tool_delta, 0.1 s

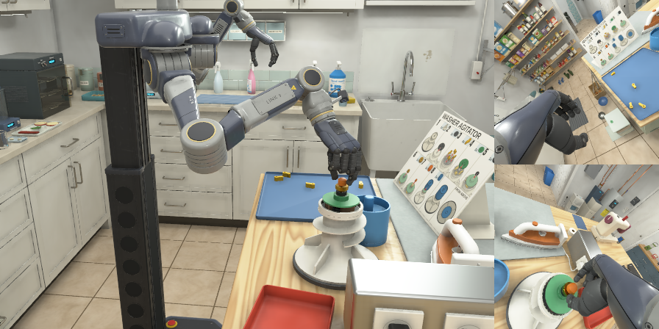R 224 394 1005, 0 100 0, 62 0 -78, 15, tips 15 25 124, 15 68 125, 6 43 74, -10 40 66, -21 39 59. L 62 229 1784, 0 100 0, -99 0 11, 40, tips 15 -19 124, 21 -74 125, 4 -75 125, -12 -75 122, -27 -77 109. Base. Camera 635, 0 34 94, 100 0 0

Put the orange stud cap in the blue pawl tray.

R500500506500500500495t500503500i500495500m500500500r500500500l500500500 L500500500500500500501t500500500i500501500m500499500r500500500l500500500 B500500500
